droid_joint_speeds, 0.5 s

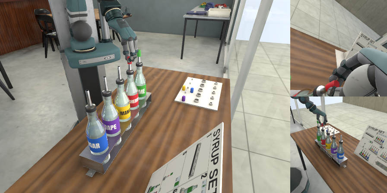R joints -7 4 116 23 0, 553 76 278, 1 0 -100, 99 13 1, 7, tips 15 34 124, 25 55 125, 8 56 125. Torso joints 549. Base. Camera 1135 -167 506, -74 40 -54, 47 88 -1

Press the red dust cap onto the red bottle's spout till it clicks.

[0.00, 0.00, 0.00, 0.00, 0.00, 1.00, 0.002, -0.005, 0.003, 0.000, 0.000, 0.000, 0.000, 0.007, 0.003, -0.001, 0.000, 0.000, 0.000]
